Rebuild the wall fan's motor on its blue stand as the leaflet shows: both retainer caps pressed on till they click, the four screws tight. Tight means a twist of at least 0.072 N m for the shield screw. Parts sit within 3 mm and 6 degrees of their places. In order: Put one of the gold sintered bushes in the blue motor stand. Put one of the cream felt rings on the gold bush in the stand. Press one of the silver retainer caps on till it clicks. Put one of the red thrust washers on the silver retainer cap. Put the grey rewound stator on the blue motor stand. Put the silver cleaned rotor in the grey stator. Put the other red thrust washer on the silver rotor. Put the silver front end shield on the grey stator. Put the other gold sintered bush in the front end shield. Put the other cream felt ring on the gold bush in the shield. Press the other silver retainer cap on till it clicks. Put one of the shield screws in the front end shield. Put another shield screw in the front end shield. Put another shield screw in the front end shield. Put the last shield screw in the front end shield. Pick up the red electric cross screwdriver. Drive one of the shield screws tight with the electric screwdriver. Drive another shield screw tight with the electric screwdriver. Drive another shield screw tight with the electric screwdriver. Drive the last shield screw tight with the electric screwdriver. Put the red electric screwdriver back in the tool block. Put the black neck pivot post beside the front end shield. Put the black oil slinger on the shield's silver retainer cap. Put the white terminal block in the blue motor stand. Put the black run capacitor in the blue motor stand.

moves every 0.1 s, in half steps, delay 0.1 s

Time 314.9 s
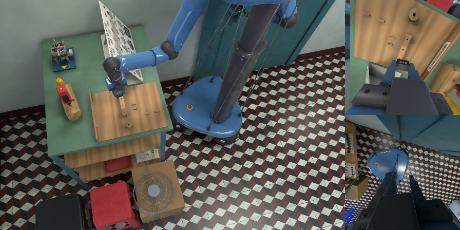C563 R618821584500600500577500564037e669752523 L447801436501600500410501456035e511764477

L416446490500482502500
L418444492500484500500
L420444494500486500500
L434454498500490502500
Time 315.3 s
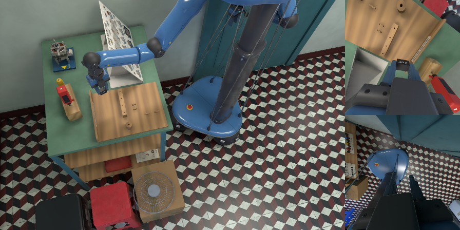C563 R618821584500600500577500564037e669752523 L426788433501600500418501443035e491748470

L454466498500492502500
L476482498
L492494500
hold
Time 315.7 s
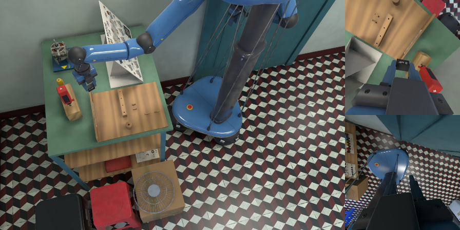C563 R617821584500600500577500564037e669752523 L417782433500600500421501439035e486743468

hold
B500500499
B504504491
B512511477
